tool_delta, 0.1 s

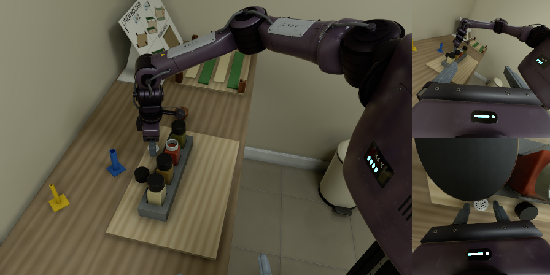R -123 767 736, 0 100 0, 7 0 -100, 54. L 49 435 180, 2 16 99, 90 -44 6, 110. Camera 805, 5 70 71, 100 -7 0

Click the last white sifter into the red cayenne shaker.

R500500506500500500500 L500500500500500500500
